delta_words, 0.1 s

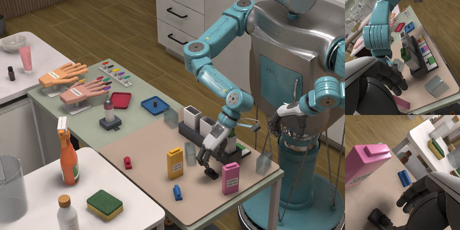R 93 1208 1458, -8 99 11, -79 1 -62, 36, tips 15 21 124, 21 73 125, 4 72 125. L 318 1060 1397, 0 100 0, 83 0 -56, 46, tips 15 -16 124, 21 -77 125, 4 -77 126. Base. Camera 1279, -2 57 82, 100 3 0

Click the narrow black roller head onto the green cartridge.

R left 1 down 7 near 1 tipaway 0 open 1t500500500m500500500 L right 0 close 1t500500500i500500500m500501500 B500500500
